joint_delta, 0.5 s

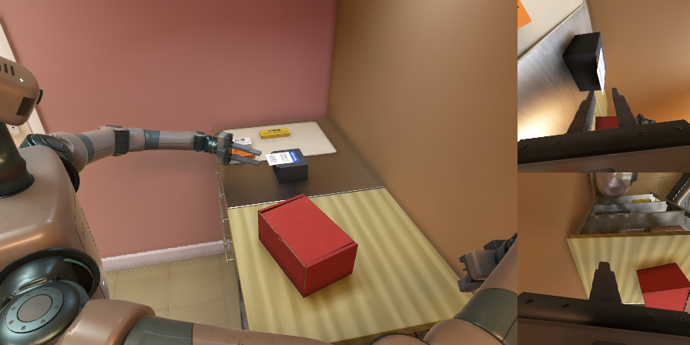R joints 90 43 -83 54 -75 80 -51, 798 -383 1124, 21 37 -91, -87 49 0, 0. L joints 45 59 -58 62 -9 50 -15, 743 441 1018, 66 -75 -12, 12 -6 99, 35. Torso joints 809. Base. Camera 195 -593 1745, 39 73 -56, 88 -48 -2

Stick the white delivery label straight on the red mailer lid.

R500500500500500500501500 L498501501500504494504500 B500500500
